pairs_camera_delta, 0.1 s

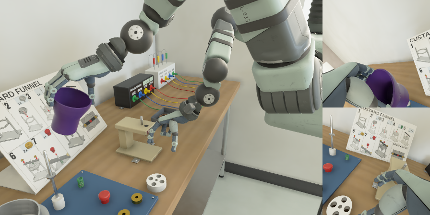R 2 111 697, -25 97 0, -81 -21 55, 73, tips 12 -3 105, 20 82 105, 5 82 105, -8 34 55. L -203 -20 514, -38 82 43, 80 7 59, 79, tips 11 8 104, 17 -84 105, 3 -83 106, -10 -82 102. Base. Camera 1289, -3 -91 -40

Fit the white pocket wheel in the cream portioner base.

R: position x=+0 y=+33 z=-9 rotation rx=-0.5 ry=-3.1 rz=-0.3 grip=+1 thumb thumb_x=+0 thumb_y=+0 thumb_z=+0 index index_x=+0 index_y=+0 index_z=+0 middle middle_x=+0 middle_y=+0 middle_z=+0 ring ring_x=+0 ring_y=+0 ring_z=-1 | L: position x=+1 y=+0 z=-1 grip=-16 thumb thumb_x=-1 thumb_y=-23 thumb_z=+3 index index_x=-1 index_y=+11 index_z=+2 middle middle_x=+0 middle_y=+9 middle_z=+0 ring ring_x=+1 ring_y=+5 ring_z=+1 | base forward=+0 left=+0 turn_left=+0.0
